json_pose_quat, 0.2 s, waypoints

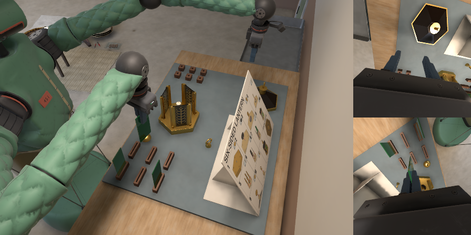R 592 -246 260, 0 -1 -100, -84 55 0, 2. L 1030 166 208, 0 0 -100, -34 -94 0, 58. Base. Camera 739 -818 918, -4 66 -75, 100 2 -3
{"right": {"position": [0.592, -0.246, 0.260], "rotation": [0.004, 0.475, -0.880, 0.002], "gripper": 0.002}, "left": {"position": [1.030, 0.166, 0.208], "rotation": [0.001, -0.985, 0.171, 0.001], "gripper": 0.058}, "base": [0.000, 0.000, 0.000]}

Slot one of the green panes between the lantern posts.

{"right": {"position": [0.609, -0.201, 0.277], "rotation": [0.004, 0.417, -0.909, 0.001], "gripper": 0.000}, "left": {"position": [1.030, 0.166, 0.209], "rotation": [0.000, -0.985, 0.172, 0.001]}}
